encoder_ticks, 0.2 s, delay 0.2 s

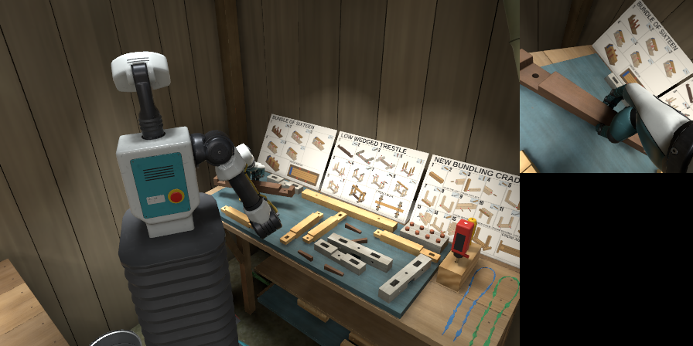R joints -8 24 130 -2 -93 46, 365 -355 120, 1 0 -100, 80 -60 1, 34, tips 15 23 124, 23 71 125, 6 71 125, -10 42 56, -22 42 51. Torso joints 422. Base. Camera -1101 -81 960, 86 -18 -47, -24 -97 -7
1953,2322,3527,2023,992,2572,34,15,23,124,23,71,125,6,71,125,-10,42,56,-22,42,51,422,0,0,2048

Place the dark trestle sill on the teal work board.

1897,2275,3475,1926,1036,2659,19,19,59,111,21,51,119,6,53,118,-11,43,56,-22,42,51,422,0,0,2048
